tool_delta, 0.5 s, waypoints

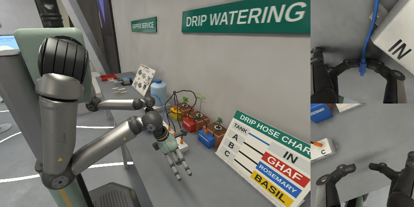R 84 515 469, 45 89 7, 16 0 -99, 28, tips 0 -23 129, 23 103 129, 0 22 131, -23 101 131. L -60 650 833, -4 100 -2, 85 3 -52, 10, tips 0 16 129, 23 -95 136, 0 -11 128, -23 -94 136. Base. Camera 1452, -1 46 89, 100 3 0

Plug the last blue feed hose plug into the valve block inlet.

R500500500500500500501t500499500i500500500m500500500r500503497 L511509428474519516490t500487492i500514508m500517492r500511507 B500500500
